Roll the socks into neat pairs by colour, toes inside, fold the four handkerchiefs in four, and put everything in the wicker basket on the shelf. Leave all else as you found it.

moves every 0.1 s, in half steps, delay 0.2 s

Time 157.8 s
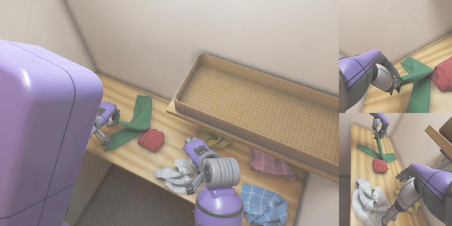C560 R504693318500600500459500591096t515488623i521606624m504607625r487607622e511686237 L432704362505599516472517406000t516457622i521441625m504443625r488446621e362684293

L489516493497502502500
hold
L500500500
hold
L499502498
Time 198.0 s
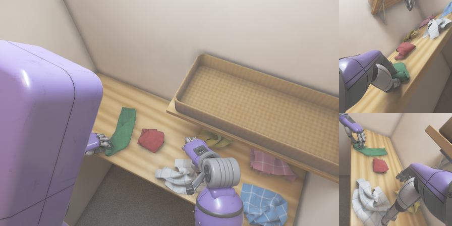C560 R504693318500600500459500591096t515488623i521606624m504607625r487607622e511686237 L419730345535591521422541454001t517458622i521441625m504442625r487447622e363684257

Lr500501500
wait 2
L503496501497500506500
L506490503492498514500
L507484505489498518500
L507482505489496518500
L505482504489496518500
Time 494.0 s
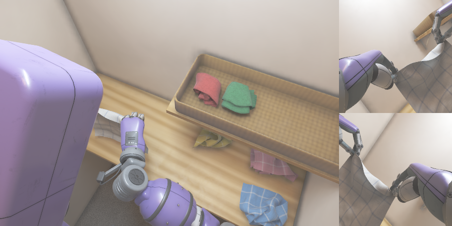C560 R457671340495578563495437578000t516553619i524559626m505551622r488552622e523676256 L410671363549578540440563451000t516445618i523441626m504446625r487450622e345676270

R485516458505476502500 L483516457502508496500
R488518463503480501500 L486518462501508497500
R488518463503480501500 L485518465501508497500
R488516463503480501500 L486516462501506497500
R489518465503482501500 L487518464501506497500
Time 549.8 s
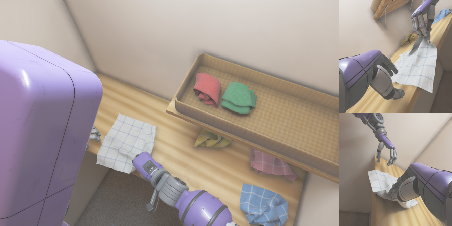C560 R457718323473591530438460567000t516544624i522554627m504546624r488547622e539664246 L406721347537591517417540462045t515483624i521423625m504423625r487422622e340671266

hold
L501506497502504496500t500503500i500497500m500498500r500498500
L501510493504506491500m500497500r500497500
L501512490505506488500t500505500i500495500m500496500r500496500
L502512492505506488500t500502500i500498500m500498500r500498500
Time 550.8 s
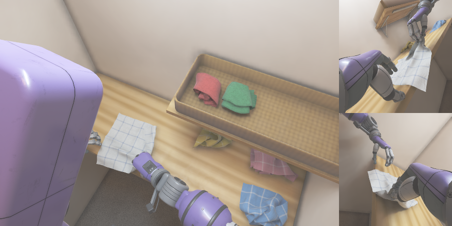C560 R457718323473592530438460567000t516544624i522554627m504546624r488547622e539664246 L407724344549585518420552470057t515489624i521417625m504417625r487417622e345675264

L504520495502504492500t500502500i500498500m500498500r500498500
L505522497502502492500t500504500i500496500m500496500r500496500
L507520496502502492500i500498500
L508520498503504494500t501504500i500497500m500496500r500496500
L508520498502504495500m500498500r500498500
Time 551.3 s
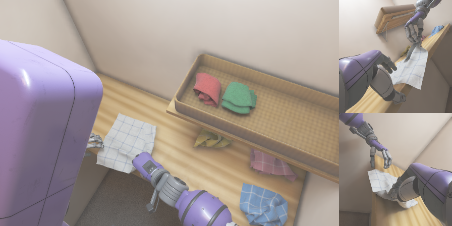C560 R457718323473592530438460567000t516544624i522554627m504546624r488547622e539664246 L409729343557580519424560474067t514494624i521412625m504412625r487412622e350679264

L505520497502502495500t500503500i500497500m500497500r500497500
L505520497502502492500
L505520497502504492500t500503500i500497500m500497500r500497500
L508520498503504494500
L513512495
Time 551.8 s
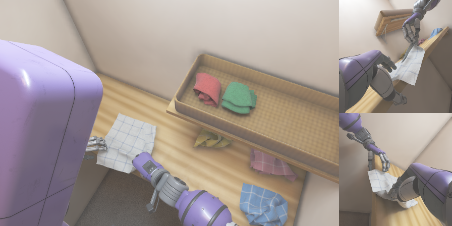C560 R457718323473592530438460567000t516544624i522554627m504546624r488547622e539664246 L411734342563575519428566478075t515498624i521408625m504408625r487407622e355682266

L518504492499500498500
L522500490
L524500489
L525500491
L525500491
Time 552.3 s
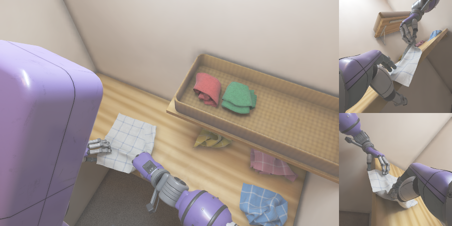C560 R457718323473592530438460567000t516544624i522554627m504546624r488547622e539664246 L415735340564574519429567479078t515500624i521407625m504406625r487406622e358684266

L524500489
L522500490t500498500i500502500m500502500r500502500
L512496493t500493500i500504500r500506500e496498493
L502492496t500498500i500502500m500502500r500502500e491494496
L494490497t500497500i500502500r500505500
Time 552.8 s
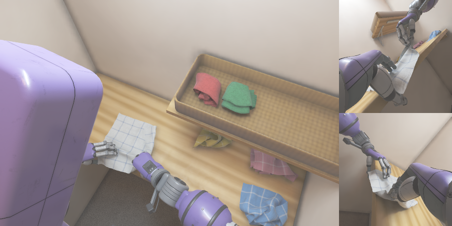C560 R457718323473592530438460567000t516544624i522554627m504546624r488547622e539664246 L421735338564574519429567479077t515499624i521408625m504407625r487407622e360684263

L495488498t500487500i500508500m500506500r500505500
L496490498t500498500i500502500m500502500r500502500
L497490499t500498500i500503500m500505500r500502500
hold
hold
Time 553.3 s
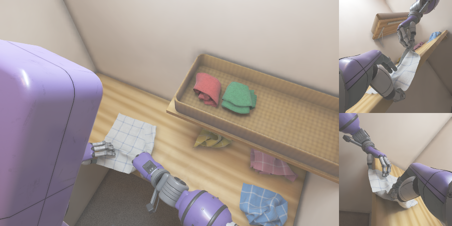C560 R457718323473592530438460567000t516544624i522554627m504546624r488547622e539664246 L420733337564574519429567479062t515490625i521414625m504412625r487413622e358683262

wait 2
L497498499t500499500i500503500m500503500r500503500
L495498498i500502500m500501500r500506500
L495498498t500491500i500505500m500503500
L495498498t500497500i500504500m500504500
L495496498t500496500i500505500m500505500r500505500
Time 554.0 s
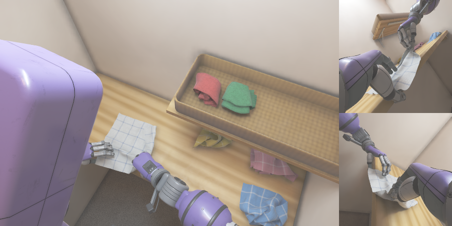C560 R457718323473591530438460567000t516544624i522554627m504546624r488547622e539664246 L419732337564574519429567479060t515491625i521416625m504416625r487417622e357683262

L495496498t500497500i500505500m500505500r500505500
L495496498i500505500m500505500r500505500
L495498498501500502500t500494500i500505500m500505500r500505500
L495498498t500496500i500505500m500505500r500505500
L495498498499500503500t500496500i500505500m500505500r500505500
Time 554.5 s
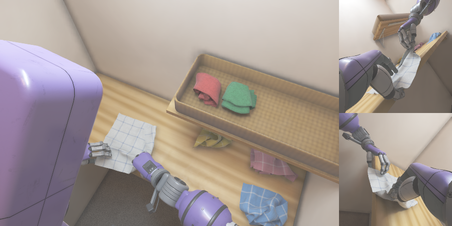C560 R457718323473592530438460567000t516544624i522554627m504546624r488547622e539664246 L418731337564574519429567479047t515484625i521423625m504422625r487424622e356682261

L496498498t500496500i500505500m500505500r500505500
L496498498t500495500i500505500m500504500r500505500
L496498498t500495500i500505500m500504500r500504500
L495498498499498503500t500495500i500505500m500504500r500505500
L495498498t500495500i500505500m500504500r500504500
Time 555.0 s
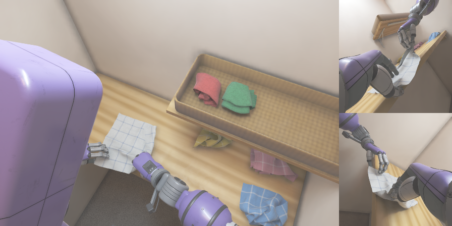C560 R457718323473592530438460567000t516544624i522554627m504546624r488547622e539664246 L416731336563575519428566479032t515477625i521431625m504430625r487432622e355681260

L495498498t500495500i500505500m500504500r500505500
L496496498500498500500t500494500i500505500m500504500r500504500
L495496496t500495500i500505500m500504500r500505500
L495496496t500494500i500505500m500505500r500504500
L494496497498498501500t500494500i500506500m500505500r500506500
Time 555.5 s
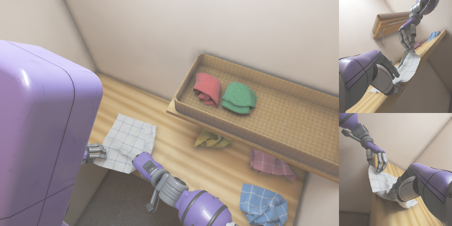C560 R457718323473592530438460567000t516544624i522554627m504546624r488547622e539664246 L415730336562576520427565477017t515470625i521439626m504436625r487439622e354680258

L495496498t499494500i500506500m500505500r500506500
L495496498501498502500t499494500i500506500m500505500r500506500
Lt500494499i500506499m500505500r500506500
L497498499500498500500t500494500i500506499m500505500r500506500
Lt500493499i500506498m500505500
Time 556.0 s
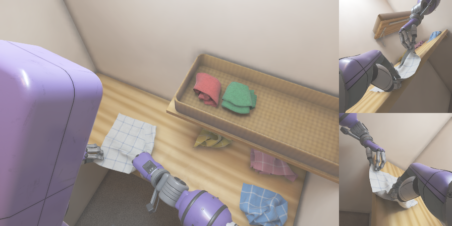C560 R457718323473592530438460567000t516544624i522554627m504546624r488547622e539664246 L414729335561577520427564476001t515462625i521447626m504443625r487447622e353679257

Lm500505500
Lt500493499i499503499m500505500
Lt501497499i499502500m500505500r500501500
Lt502488496i499507498m500503498
Lt503479492i499512495m500505496
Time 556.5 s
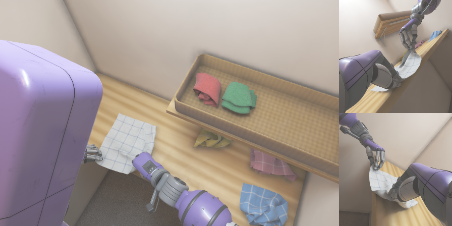C560 R457718323473592530438460567000t516544624i522554627m504546624r488547622e539664246 L413729335561577520427564475000t514460626i521448626m504449626r487452622e353679257

Lt503472489i498515494m500506496
hold
hold
hold
L501500502
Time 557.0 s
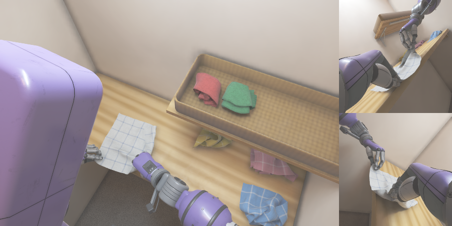C560 R457718323473592530438460567000t516544624i522554627m504546624r488547622e539664246 L413729335561577520427564476000t512459625i517448626m503451625r487453622e353679257

R502500503 L502500503 B499500500
R504500507 L503500505 B497500500
R504500511 L505500509 B495500500
R505500513 L507498512 B492500500
R507500517 L508498518 B490500500
R511498519 L509500520 B488500500
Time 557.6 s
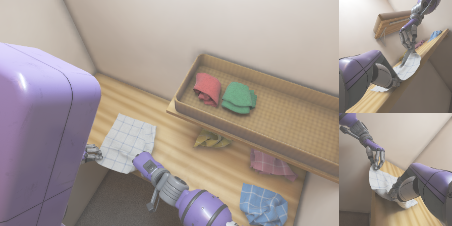C560 R457718324473592530438460567000t516544624i522554627m504546624r488547622e539664246 L414729335561577520427564476000t512459625i517448626m503451625r487453622e353680257

R511498524 L510500522 B487500500
R512500525 L512500525 B486500500
R513500527 L514500529 B485500501
R514500529 L514500529 B484500501
R514500529 L514500529 B483500500
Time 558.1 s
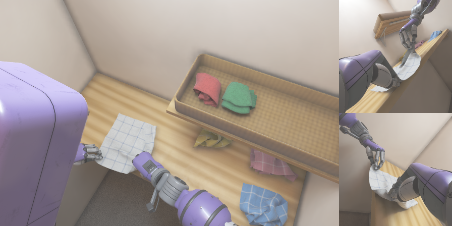C560 R457718324473592530438460567000t516544624i522554627m504546624r488547622e537661245 L414729335561577520427564476000t512459625i517448626m503451625r487453622e352682256

R515500531 L515500531 B483500500
R514500529 L514498529 B484500500
R514500529 L514500529 B484500500
R513500527 L513500527 B484500500
R513500527 L512500525 B485500500
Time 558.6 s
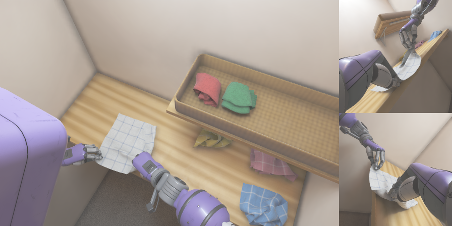C560 R456718323473591530438460567000t516544624i522554627m504546624r488547622e534657244 L413729335561577520427564475000t512459625i517448626m503451625r487453622e350684256

R511498524 L510500522 B487500501
R510500522 L510500522 B489500500
R510502517 L508500518 B490500500
R507500512 L508498514 B492500500
R505500509 L505500509 B495500500
